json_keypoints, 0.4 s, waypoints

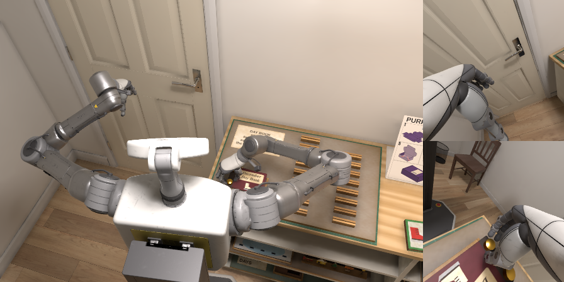R 450 -93 93, 0 0 -100, -27 96 0, 30, tips 15 28 134, 26 74 135, 6 74 135, -11 44 70. L 585 336 397, 0 0 -100, -100 0 0, 104, tips 9 10 133, 25 -112 135, 7 -113 135, -11 -113 131. Base. Camera -467 -243 1523, 61 14 -78, 15 -99 -6
{"right": {"points": [449.8, -93.2, 213.3, 457.1, -117.2, 93.3, 443.4, -69.0, 93.3], "thumb": [14.8, 27.5, 133.6], "index": [25.6, 73.8, 135.2], "middle": [6.3, 73.9, 135.1], "ring": [-10.7, 43.6, 70.4]}, "left": {"points": [584.9, 336.2, 517.3, 522.8, 336.0, 397.4, 646.5, 336.2, 397.2], "thumb": [8.8, 9.9, 133.1], "index": [24.9, -112.5, 134.8], "middle": [6.5, -112.6, 135.3], "ring": [-11.4, -113.2, 131.3]}, "base": [0.0, 0.0, 0.000]}

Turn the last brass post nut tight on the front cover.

{"right": {"points": [449.8, -90.4, 215.7, 472.4, -102.7, 95.8, 428.1, -78.6, 95.6], "thumb": [14.5, 27.1, 133.6], "index": [25.5, 74.0, 135.0], "middle": [6.3, 74.0, 135.0], "ring": [-10.7, 43.5, 71.0]}, "left": {"points": [585.5, 336.3, 516.9, 523.4, 336.2, 397.1, 647.1, 336.3, 396.8]}, "base": [0.0, 0.1, 0.000]}
